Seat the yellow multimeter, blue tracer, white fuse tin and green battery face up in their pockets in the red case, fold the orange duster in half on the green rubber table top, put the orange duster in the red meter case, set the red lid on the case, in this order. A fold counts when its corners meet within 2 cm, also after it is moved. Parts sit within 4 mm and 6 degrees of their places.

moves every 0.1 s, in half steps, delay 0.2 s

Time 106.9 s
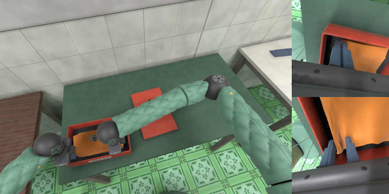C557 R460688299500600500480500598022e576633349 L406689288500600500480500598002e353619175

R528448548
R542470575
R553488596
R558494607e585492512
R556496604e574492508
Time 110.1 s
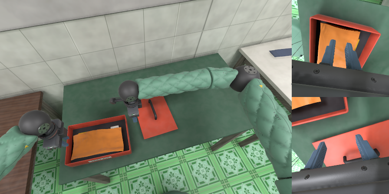C557 R480676337500600500480500598065e605626353 L403668300500600500480500598022e353615186

R506498501502508501500 L490494497
R514494508502522501500 L471490490
R524488514500538500500 L443484483
R534484522500554500500 L417478475
R542482527500564500500 L405474473
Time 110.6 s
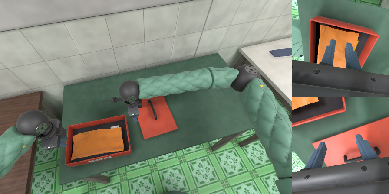C557 R482675338500600500490500600065e607625353 L399667299500600500480500598022e353615181

R546482529500570500500e542490499 L405474473
R545480530500574500500 L419478476
R545480530500574500500 L441484482
R546478531499576502500 L463490488
R546480531500574500500 L487494495
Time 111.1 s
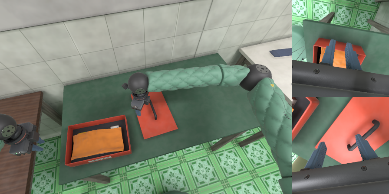C557 R492670345500600500548500588065e618623352 L377661293500600500480500598022e354617170

R543480529500570500500e537488496
R540480527500568500500 Le500494504
R534484522500556500500 L501498498
R528490516500540500500
R518498508500524500500
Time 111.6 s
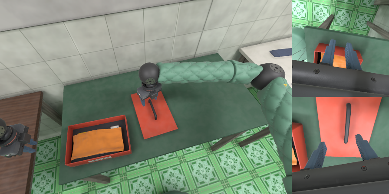C557 R502665353500600500591500542065e628620351 L373660292500600500480500598022e354616169

hold
hold
hold
R503520499500500500496
R503546499
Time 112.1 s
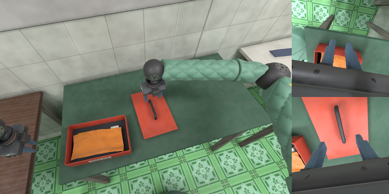C557 R505664355500600500596500528065e630620351 L373660292500600500480500598022e354616169

R504572498
R504584498500500500496
R504580498500500500496
R503568499500500500496
R503560499502500501496
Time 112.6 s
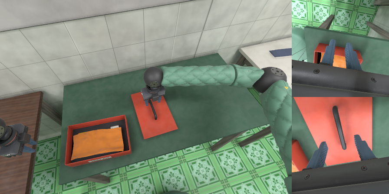C557 R505680355500600500596500528057e631630350 L373660293500600500480500598022e354616169

R501558498502500501496e497524498
R501550498500500500496
R501538498500500500496
R503524499500500500496
hold
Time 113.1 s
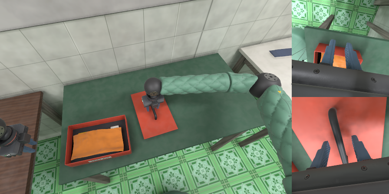C557 R505694355500600500596500528047e631636350 L373660292500600500480500598022e354616169

hold
hold
R501498498500500500460
R501498498500500500460
R503500499500500500476
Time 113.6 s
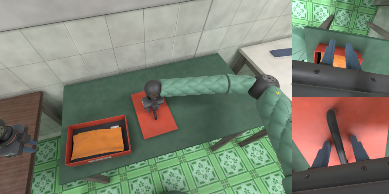C557 R505696355500600500596500528023e631637350 L373660292500600500480500598022e354616169

R503500499
R503488499
R501464498
R491434492
R478406483
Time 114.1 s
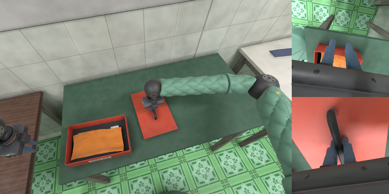C557 R505694355500600500596500528013e631636350 L373660293500600500480500598022e354616169

R455402467502486501500e449454512
R429416452502462501500e423456513
R406444439500442500500e401470512
R397470434500436500500e389484508
R393488429499432502500e385490503 L503500499
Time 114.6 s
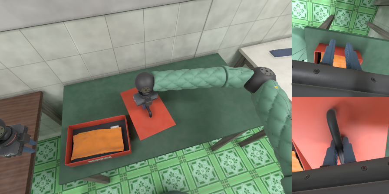C557 R491674346500600500587500550013e616626353 L373660292500600500480500598022e354616169

R391496428499430502500
R391496428500430500500
R393498429502432501500
R396498428502432501500
R392498426499430502500e379498474
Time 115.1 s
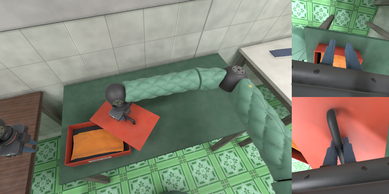C557 R465672330501600500547500588013e592624352 L373660293500600500480500598022e354616169

R397496431500434500500e384490470
R406496439502440501500e396496468
R423504449501452503500e418502471
R452510468499472502500 Le499502502
R476514482500486500500
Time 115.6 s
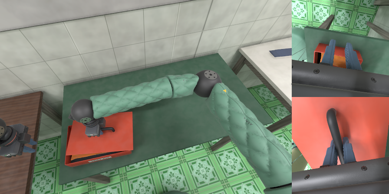C557 R437673312500600500487500599013e558623344 L373660293500600500480500598022e354615169

hold
R499496497
hold
hold
R503512499
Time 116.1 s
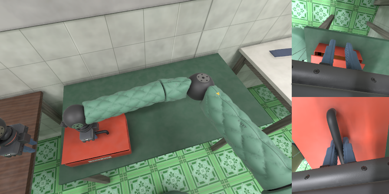C557 R433675309500600500480500598013e554624343 L373660292500600500480500598022e354616169

R503524499502500501500
R503530499
R504526498
R503516499
hold
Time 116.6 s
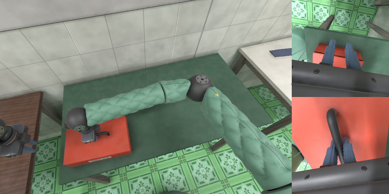C557 R433680310500600501480499598013e554627343 L373660293500600500480500598022e354616169

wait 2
R503502499500500500540 L503498499502500501538
R503502499500500500540
R503502499500500500540 L503498499500500500500
R501502498500500500539
hold
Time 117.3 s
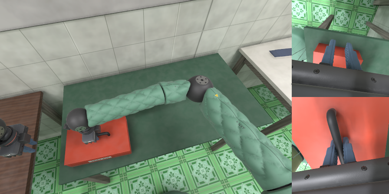C557 R433681310500600501480499598032e555628343 L373660293499600500480500598037e354616169

R502498497 L502498497
R504488498e496486500
R503470499e496478500
R503444499
R503422499
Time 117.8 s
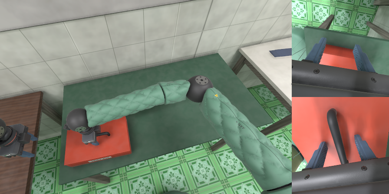C557 R433680310500600501480499598060e554626343 L373661292500600500480500598060e354617169

R504406498
R501392498
R502394497e493444496
R503406499e491450495
R503422499e496456495
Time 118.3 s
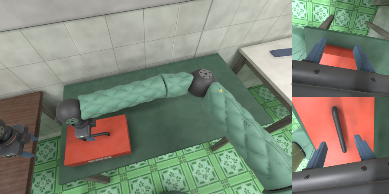C557 R433658309500600501480499598060e554614343 L373660292500600500480500598060e354616169

R503444499
R503468499
hold
hold
R503500499
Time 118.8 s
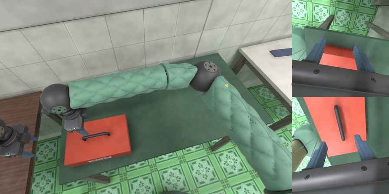C557 R433643309500600501480499598060e553606342 L373660292500600500480500598060e354616169

hold
hold
hold
hold
hold
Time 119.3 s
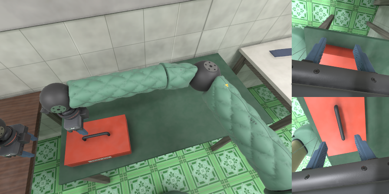C557 R433643310500600501480499598060e553607342 L373660292500600500480500598060e354616169

hold
hold
hold
hold
hold
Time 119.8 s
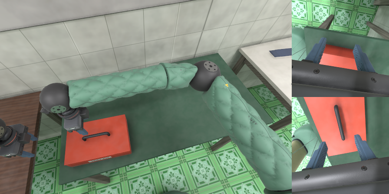C557 R433643310500600501480499598060e553607342 L373660292500600500480500598060e354616169

done
